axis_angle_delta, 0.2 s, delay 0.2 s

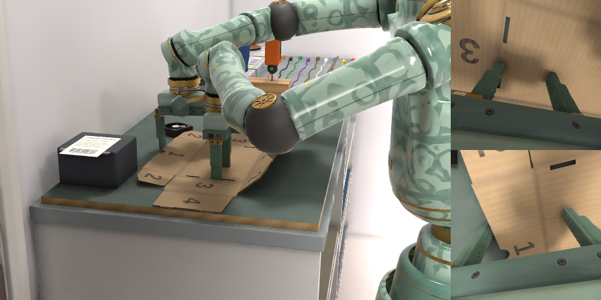R 588 -65 32, -5 0 -100, -100 8 5, 106. L 494 61 30, 0 0 -100, -8 -100 0, 64. Base. Camera 298 1299 478, 14 -94 -31, -99 -15 1

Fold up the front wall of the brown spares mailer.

right position: 0.3 -0.1 -0.1; rotation: -0.46 -0.09 -0.88 0.1
left position: 0.1 0.1 -1.0; rotation: 0.26 0.30 0.92 0.6; gripper: 6.4
base: 0.0 0.0 0.0
